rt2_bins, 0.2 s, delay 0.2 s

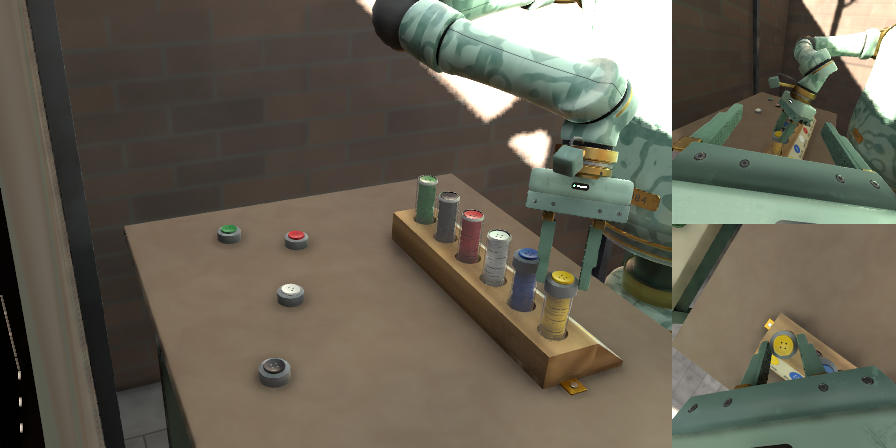R 396 51 127, 32 20 -93, 53 -85 0, 37. L 380 202 269, 14 -99 -7, -99 -13 -10, 110. Base. Camera 1056 435 562, -56 -69 -46, -78 62 2

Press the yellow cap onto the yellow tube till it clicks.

0 128 128 125 128 128 128 195 128 128 128 128 128 128 0 128 128 128
